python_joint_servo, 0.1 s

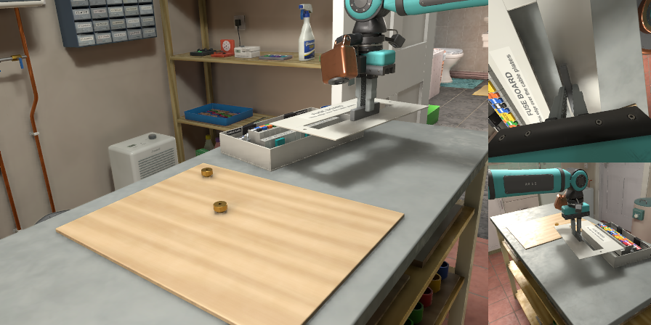R joints -6 5 90 0 85 -77, 707 66 134, -1 0 -100, -99 13 1, 12. Base. Camera 235 954 377, 65 -67 -35, -73 -68 -6
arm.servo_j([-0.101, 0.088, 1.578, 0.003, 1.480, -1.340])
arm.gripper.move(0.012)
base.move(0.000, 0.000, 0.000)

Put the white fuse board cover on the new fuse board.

arm.servo_j([-0.093, 0.194, 1.445, 0.001, 1.498, -1.349])
arm.gripper.move(0.000)
